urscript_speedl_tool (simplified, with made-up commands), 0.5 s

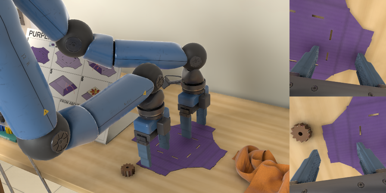R -18 668 933, 3 100 3, 59 -4 81, 75. L 98 683 1073, 0 100 -1, 59 1 81, 75. Base. Camera 710, -3 47 88, 100 7 0

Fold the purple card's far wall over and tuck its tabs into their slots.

right: speedl(in_tool([0.004, 0.008, 0.053, 0.00, 0.00, 0.03]), a=5)
right: rq_move(52)
left: speedl(in_tool([0.016, 0.052, 0.028, 0.03, 0.00, 0.02]), a=5)
left: rq_move(52)
set_base([0.000, 0.000, 0.000])
